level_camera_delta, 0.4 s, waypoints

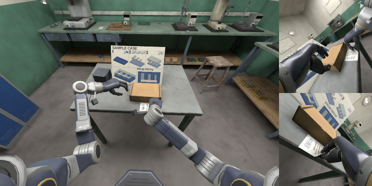R 94 574 402, 17 95 26, 10 -28 96, 0, tips 15 38 125, 24 52 126, 7 52 126, -10 41 66, -21 39 59. L -101 466 451, 51 82 27, -72 57 -38, 30, tips 15 -24 124, 24 -69 125, 7 -69 125, -10 -41 66, -21 -39 59. Base. Camera 594, 0 73 69, 100 0 0

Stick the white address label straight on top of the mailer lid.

R500500500t504536480i494480490m497482488r500500497l500500498 L500500500500500500501t500500500i499500500m500500500r500500500l500500500 B500500500
